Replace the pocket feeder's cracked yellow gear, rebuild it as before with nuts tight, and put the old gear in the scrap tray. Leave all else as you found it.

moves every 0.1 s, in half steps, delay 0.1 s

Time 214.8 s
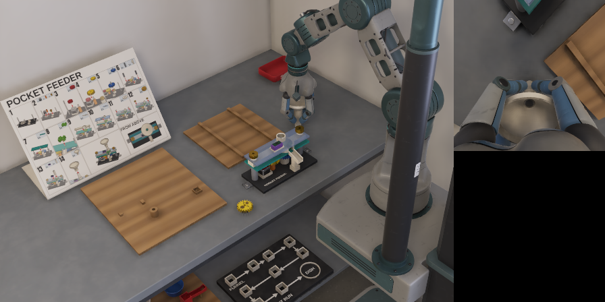C537 R534767644500600500440500580018t500482658i518500658m500519658r482500658e570657600

Rt500506497i490500495m500489495r507500496
hold
Rm500491496
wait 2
R500490500
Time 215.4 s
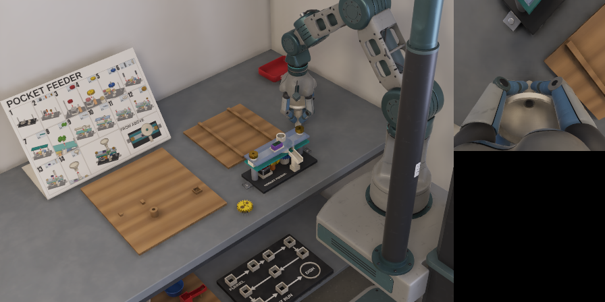C537 R534767644500600500440500580015t500483657i517500657m500517657r482500657e570657600

R500478500
R500468500
R500458500500498500500
R497436495500490500500
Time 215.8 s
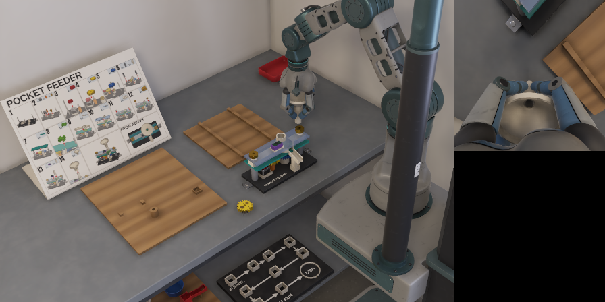C537 R534763644500600500440500580015t500483657i517500657m500517657r482500657e571656599

R496416489500478500500
R490410471500470500500
R483418456500466500500t500507497i490500495m501489495r508500496
R476438442500464500500i488500494m501488494r510500495
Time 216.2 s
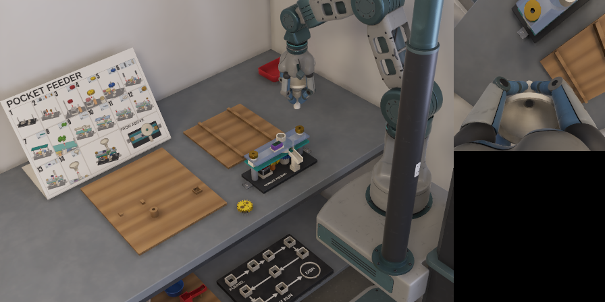C537 R532745640499600501428499569015t500483657i517500657m500517657r482500657e575650592

R474458430498462498500t500508496
R470476422498462498500
R470488420498462498500m501488494
R469496416500464500500
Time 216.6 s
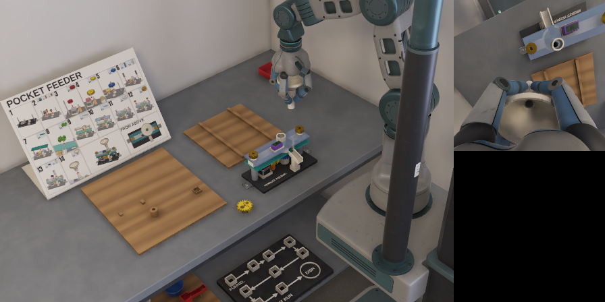C537 R526737625500600500412500547015t500484657i516500657m500517657r483500656e578646582

R467500415500464500500
R467502415498468500500
R470506422498472500500
R481518447498480500500
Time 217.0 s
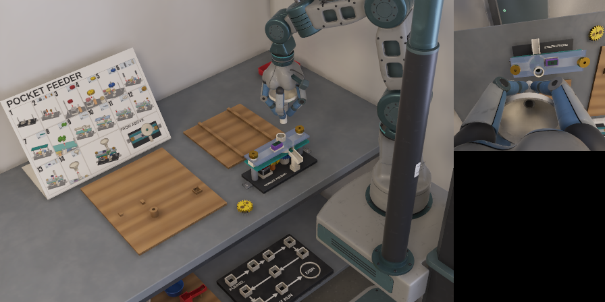C537 R519737607499600500403499523014t500484657i516500657m500517657r483500656e579644576

R491528473498486498500
R496522491
R500508498500498500500
hold
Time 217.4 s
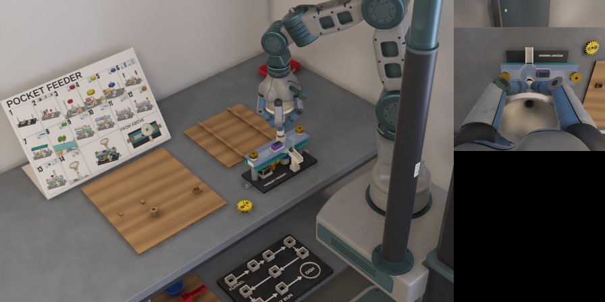C537 R517741602500600500401500515014t500484657i516500657m500517657r483500656e577644576

hold
hold
hold
R500502500
R500506500
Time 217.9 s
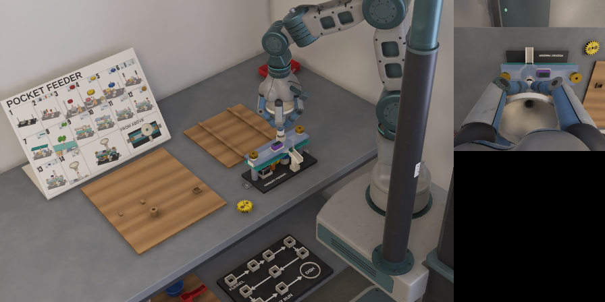C537 R518741602500600500401500515014t500484657i516500657m500517657r483500656e577644575

R500512500
R500514500
R500510500
Rm501488494
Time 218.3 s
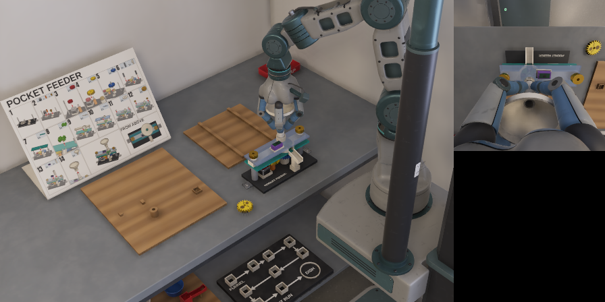C537 R517743602500600500401500515014t500484657i516500657m500517657r483500656e576645576

Rm501488494
Rm501488494
Rm501487494
R500502500m501487494
R500506500m501488494
R500510500m501488494
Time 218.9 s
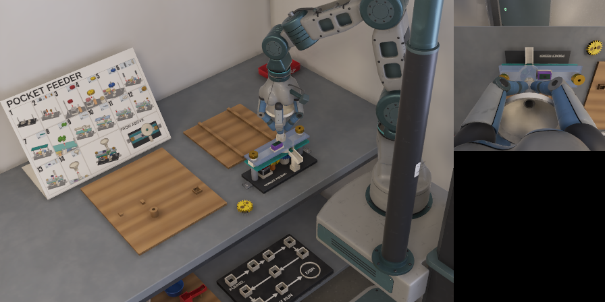C537 R517744602500600500401500515014t500484657i516500657m500517657r483500656e576645576

R500512500m501488494
R500510500m501487494
Rm502487494
Rm502487494
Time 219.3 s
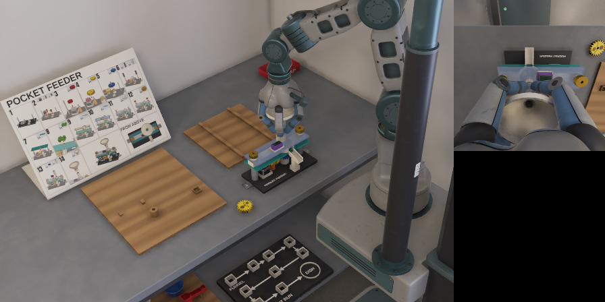C537 R517746602500600500401500515014t500484657i516500657m500517657r483500656e575645576

Rm502487494
Rm502487494r509499496
Rt500507497i489499495m501489495r508499497
Rt500503499i495500498m501495498r504500499
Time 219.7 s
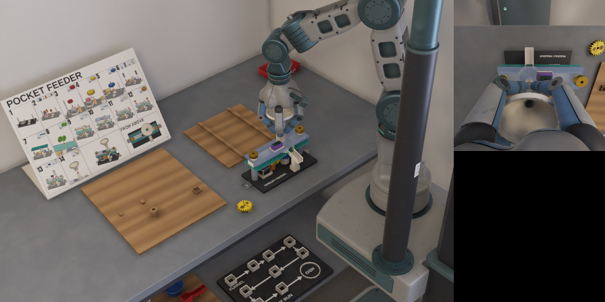C537 R517746602500600500401500515014t500484657i516500657m500517657r482500656e575645576

Rt500499500i501500500m500501500r499500500
Rt500497500i503500500m500503500r497500500
Rt500496500i504500500m500504500r496500500
Rt500487500i514500500m500513500r486500500
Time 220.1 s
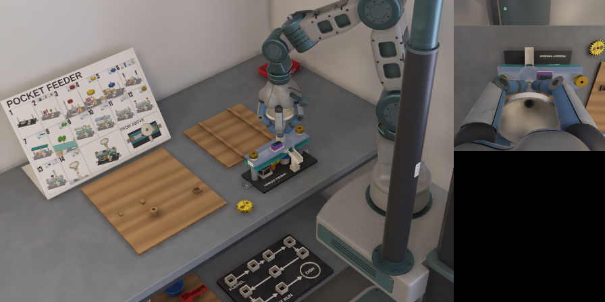C537 R517746602500600500401500515019t500481657i519500657m500520658r480500657e575645576

Rt500475500i525500500m500525499r476500500
Rt500468500i533500500m500533500r467500500
Rt500472500i529500500m500529500r472500500
Rr482500500
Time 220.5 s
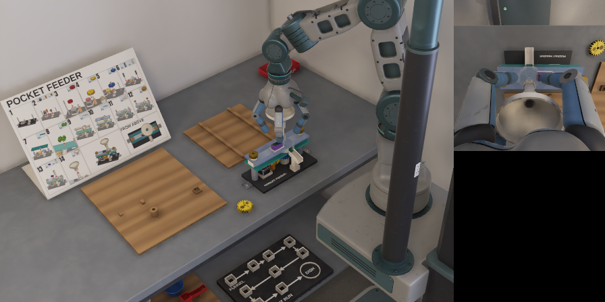C537 R517746602500600500401500515075t500452658i546500658m500546658r453500658e575645576

hold
hold
hold
hold
R500480500
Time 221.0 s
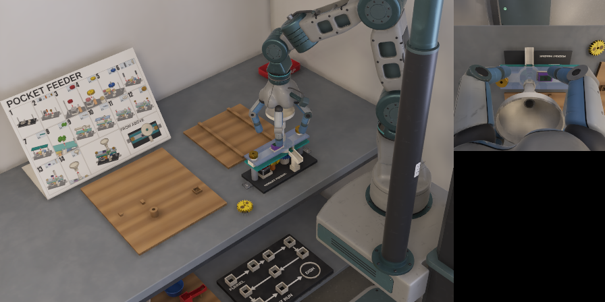C537 R517746602500600500401500515099t500441657i559500658m500559658r441500658e575645576

R500460500
R502438500
R502426500
R500418500
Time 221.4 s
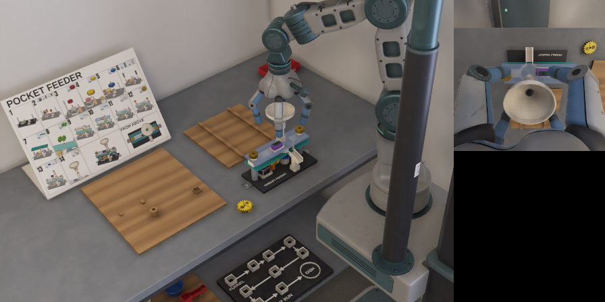C537 R518737602500600500401500515099t500441657i559500658m500559658r441500658e578644575

R497420496t500506500i494500500m500494500r506500500
R489434486t500512500i488500500m500488500r512500500
R480452469t500512500i488500500m500488500r512500500
R464474442t500512500i488500500m500488500r512500500
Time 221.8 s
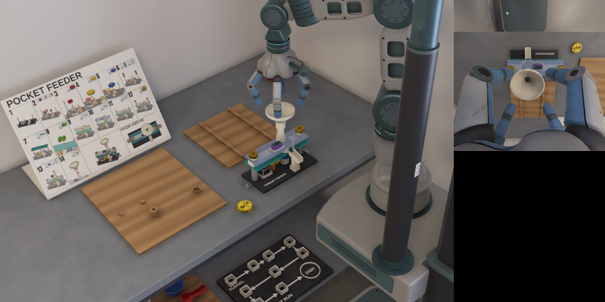C537 R516721600499600500401499515084t500449657i552500658m500552658r448500658e582643572

R449492418500502500500t500511500i488500500m500487500r512500500
R442500405t500503499i495500499m500494499r505500499
R442502403t500504500i495500500m500495500r504500500
R442508403498502500500t500502500i496500499m500496499r503500499
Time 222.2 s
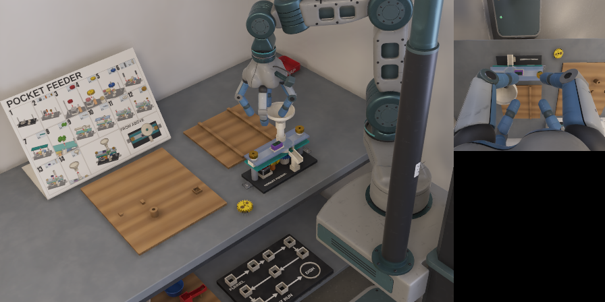C537 R506719583500600501401500516062t500459657i541500657m500540658r459500657e577643571

R442518405t500506499i491500498m500492498r508500498
R446538413500502500500t500501500i498500500m500498500r502500500
R454560423t500503499i495500499m500494499r505500499e438514488
R466582442498502500500t500499501i503500501m500502501r498500501
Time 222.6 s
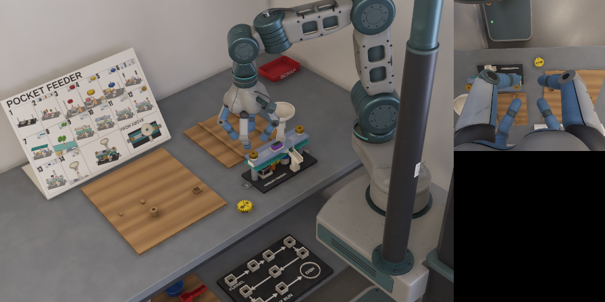C537 R494725563500600501402500517053t500463657i535500657m500535657r464500656e565643569

R478598462
R485608478498502502500i503500501r498500501
R494612491
R500608500m500501500
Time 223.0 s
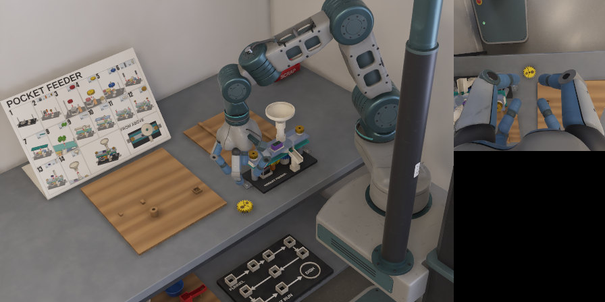C537 R489746556501600501402501519055t500462658i537500657m500536657r463500657e553647566

R500600502
R501580504
R503556504
R503528504
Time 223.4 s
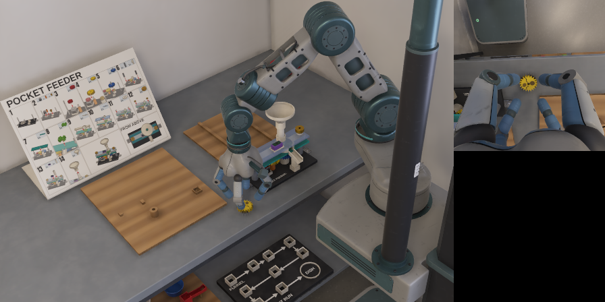C537 R489765555500600500402500519056t500462658i537500658m500537657r463500657e543652564

hold
hold
hold
R500510502
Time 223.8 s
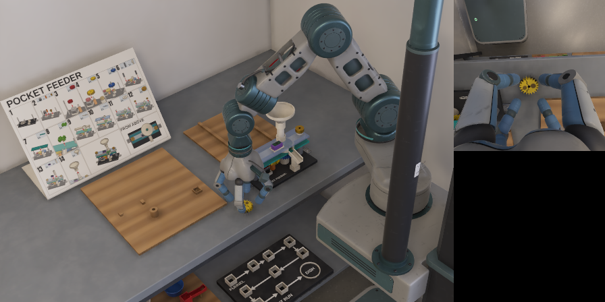C537 R489767556500600500402500519056t500462658i537500658m500537657r463500657e541653564

R500518502
R500522502
R500522502
R500518500
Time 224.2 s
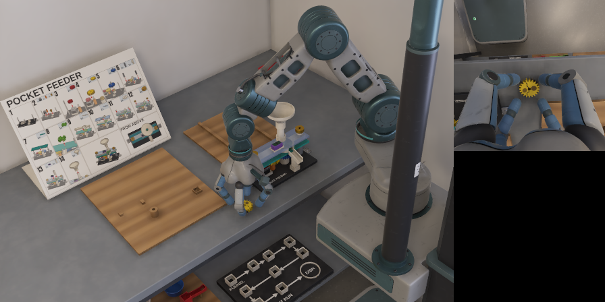C537 R489771556500600500402500519056t500462658i537500658m500537657r463500657e540654564

R500514500
hold
hold
Rt500506500i494500500m500494500r506500500
Rt500505500i497500500m500497500r503500500
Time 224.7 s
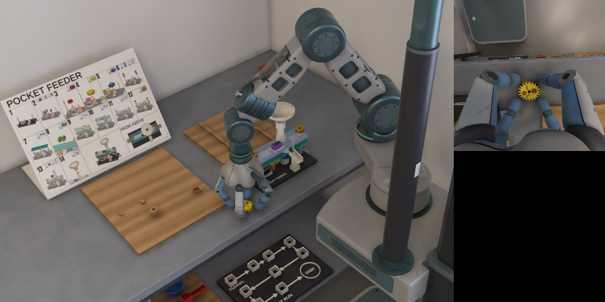C537 R489773556500600500402500519056t500462657i537500657m500537657r463500657e538655564

Rt500504498i493500498m500494498r506500498
Rt500505498i491500497m500492497r508500497
Rm500492498r508500498
hold
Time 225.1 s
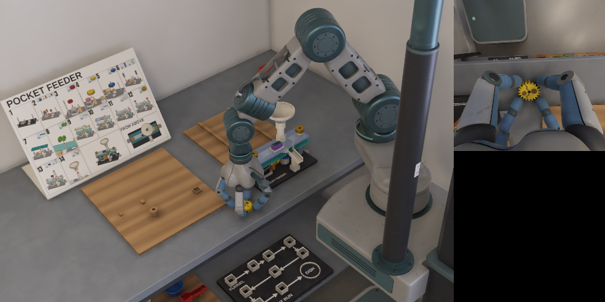C537 R489773556500600500402500519046t500467656i532500657m500532656r468500656e538656564

Rt500502500
hold
hold
R498482502
R493464507
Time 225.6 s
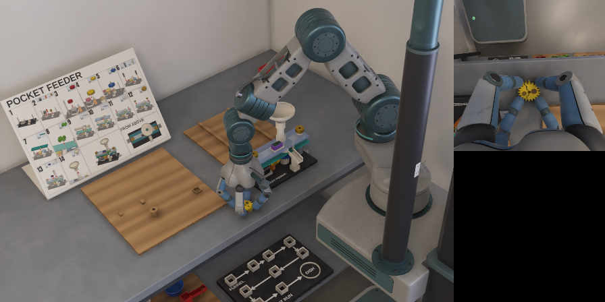C537 R489773556500600500402500519039t500470656i529500656m500528656r471500656e538656563

R477460529
R459468551500502500500
R445474570
R436476580
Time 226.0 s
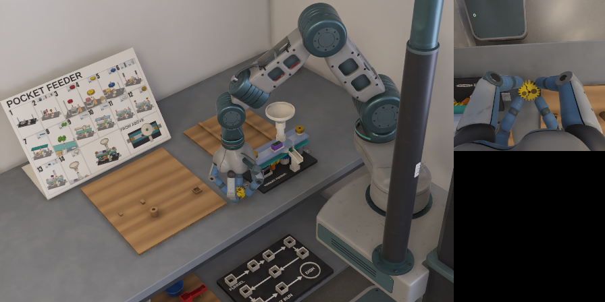C537 R483765564500600500402500520039t500470656i529500656m500528656r471500656e539654566

R433476583
R433478585e464528534
R440478589
R450480596500502502500
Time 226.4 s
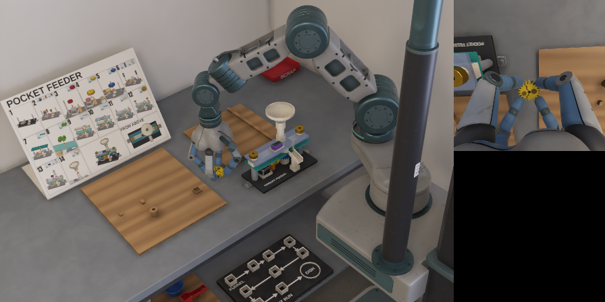C537 R469760582500600500402500520039t500470656i529500656m500528656r471500656e532658573

R465482601
R480486606
R499490606504502501500
R515494605506502501500
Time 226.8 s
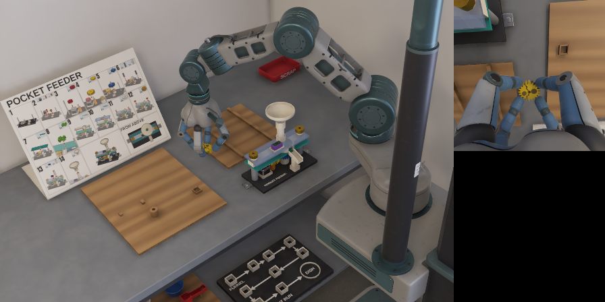C537 R463757604500600500402500521039t500470656i529500656m500528656r471500656e527663582

R533496602509502502500
R548500598509502504500i497500500
R556504595511502504500
R559504592513500504500
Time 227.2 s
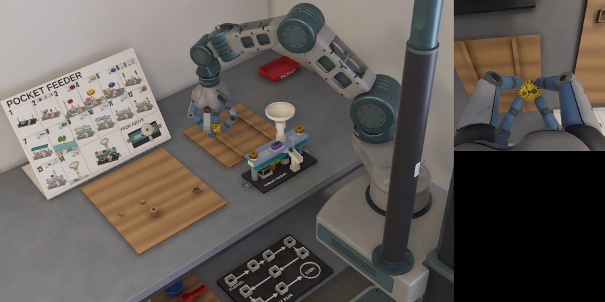C537 R471756625498600505402497522039t500470656i529500656m500528656r471500656e531664590

R559504590513500502500e540504527
R561504592513502504500
R561506592513502504500
R561506590513502504500
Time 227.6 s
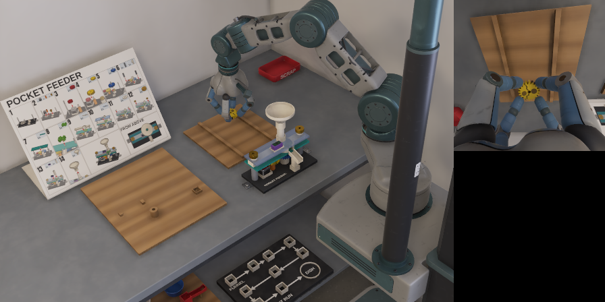C537 R484758645496599514403493522039t500470656i529500656m500528656r471500656e539665596

R559504590513502504500
R559504592511500504500
R559504592511500504500
R561504590511502502500
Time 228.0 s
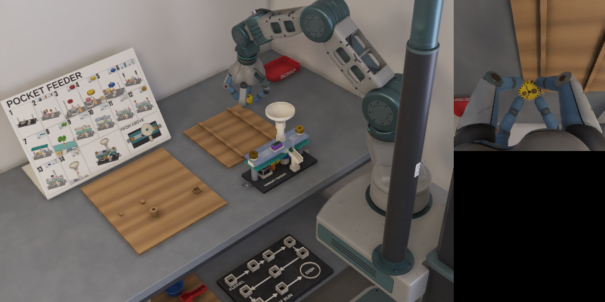C537 R496759665493597522403488521039t500470656i529500656m500528656r471500656e546666603

R561504590511502502500
R559504592509502502500
R561506592507502503500
R559506592
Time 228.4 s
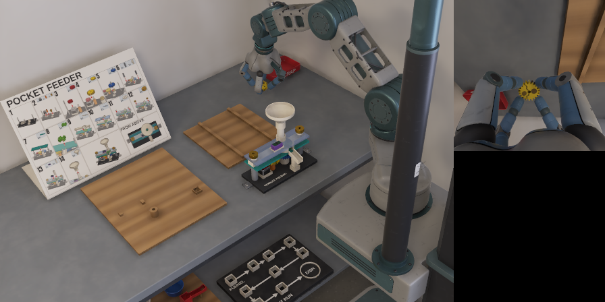C537 R509760684492596528403486522039t500470656i529500656m500528656r471500656e552669611

R559504592e528544547
R559504590502500502500
R561506590
R554504585
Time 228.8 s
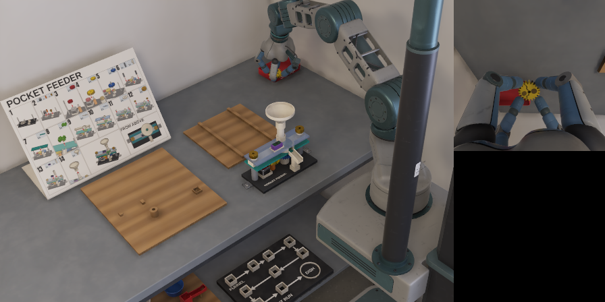C537 R522761703491595529404485522039t500470656i529500656m500528656r471500656e558678621

R542504567
R529502545
R515500524
Rt500501500
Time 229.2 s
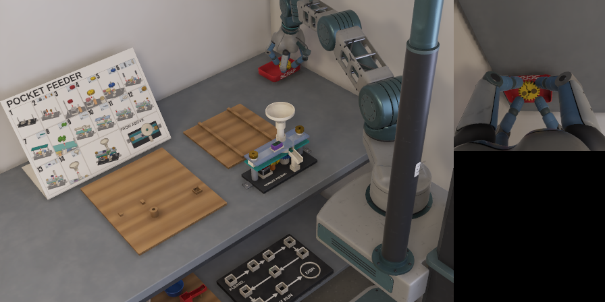C537 R531761716491595529404484522039t500470656i529500656m500528656r471500656e560689629

hold
Rm501497499
Rm501497499
Rm501497499 B504500500
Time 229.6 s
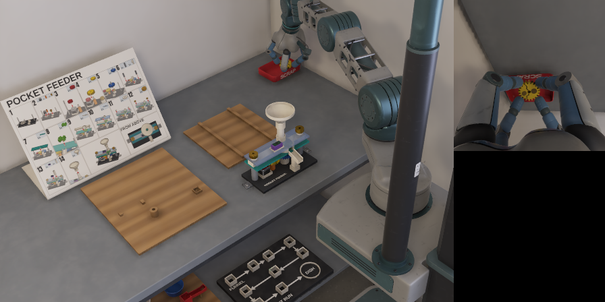C537 R531761716491595530404484522039t500470656i529500657m500528656r471500656e560690630

Rm501497499 B515500500
Rm501497499 B527500500
Rm501497499 B529500500
Rm501497499 B520500500
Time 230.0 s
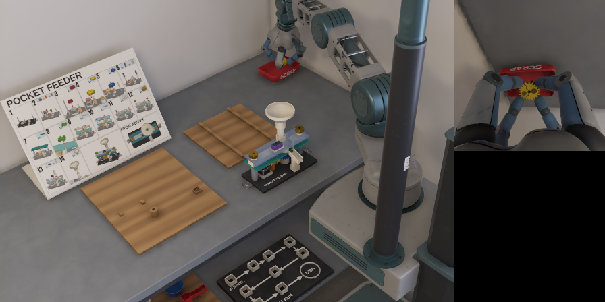C537 R526762723491595530404484522039t500470656i529500657m500528656r471500656e556689635

Rm501497499
Rm501497499
Rm501497499
Rm501497499
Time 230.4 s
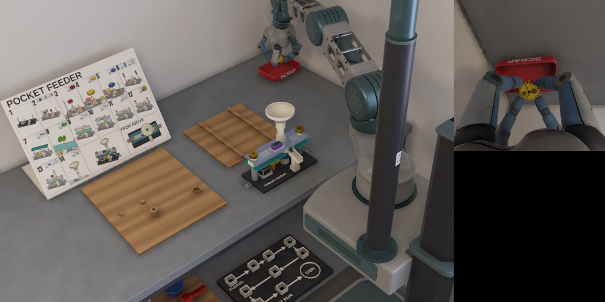C537 R524761725491595530404484522039t500470656i529500657m500528656r471500656e553689639

Rm501497499
Ri496501499m501497499
Rm501497499
Ri496501498m501497499
R500500500m501497499
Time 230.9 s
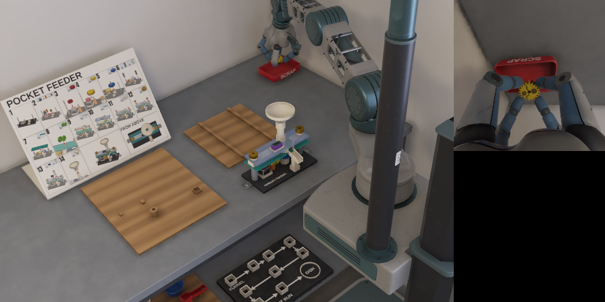C537 R524761726491595530404484522039t500470656i529500657m500528656r471500656e553689639

Rm501497499
Rm501497499
R501506504m501497499
R504516509m501497499
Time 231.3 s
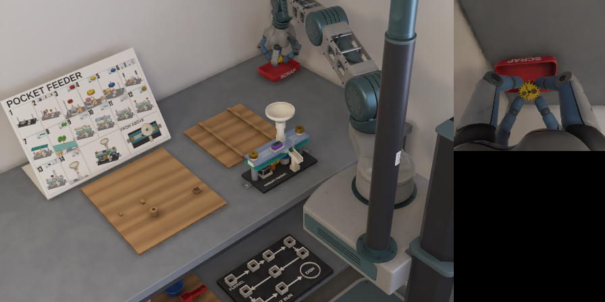C537 R524761726491595530404484522039t500470656i529500656m500528656r471500656e553690639

R504530509500500498500m501497499
R501538506i497501499m501497499
R498534502i497501499m501497499
R500524502i497501499m501497499
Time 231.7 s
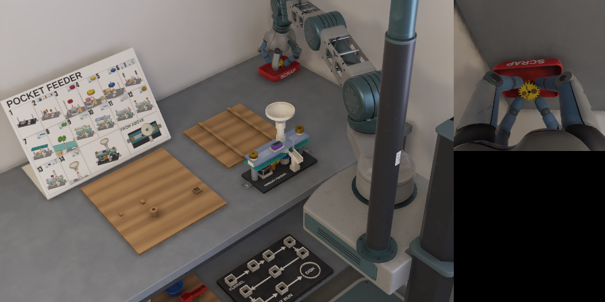C537 R524767727492595529404485522039t500470656i529500656m500528656r471500656e552694640

R500512500i497501499m501497499
Ri497501499m501497499
Ri497501499m501497499
Ri497501499m501497499
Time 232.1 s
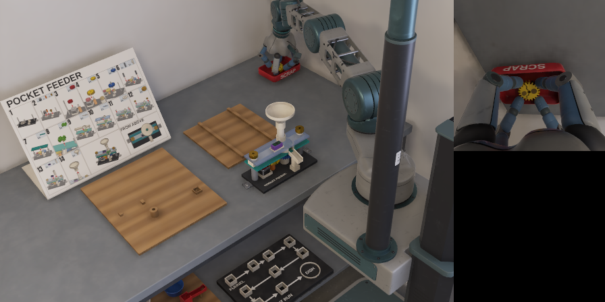C537 R524770727492595530404485522039t500470656i529500656m500528656r471500656e552696640

Ri497501499m501497499
Ri498500499m500498499r502500499
Rt500501500i499500500m500499500r501500500
Rt500498500i502500500m500502500r498500500
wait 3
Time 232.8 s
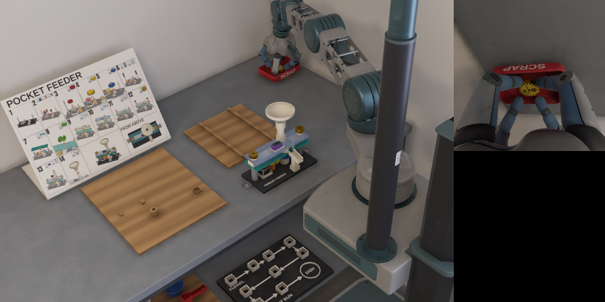C537 R524770727492595530404485522042t500469657i530500656m500530656r470500656e552696640

R500492500
R502476498
R503460495t500499501i502500501m500502501r498500501
R504446489t500498501i503500501m500503501r497500501
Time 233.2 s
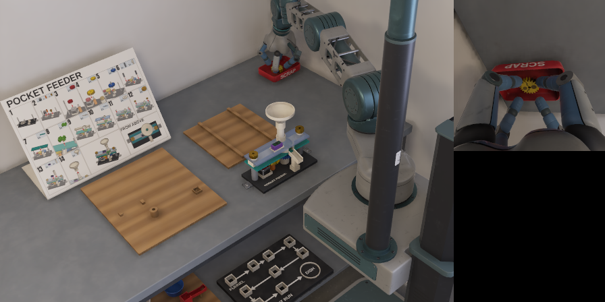C537 R524767727492595530404485522043t500468657i531500656m500530656r469500656e552694640

R504438481t500488501i513500501m500514501r487500501
R507428466t500477500i524500501m500525501r476500501
R512424457t500477500i525500500m500525500r476500500
R515424452t500485500i517500500m500517500r483500500
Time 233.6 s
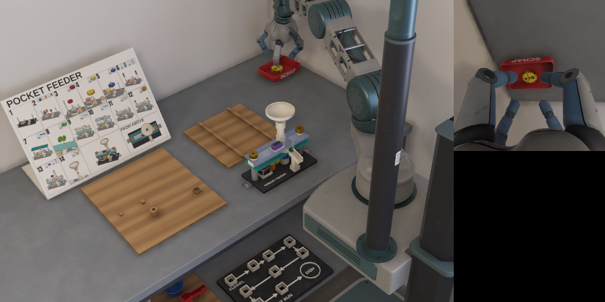C537 R525756723492595530404485522068t500456658i542500657m500542657r458500658e555683636

R512434457
R507450466e521464471
R506470478e515482483
Ri501500500
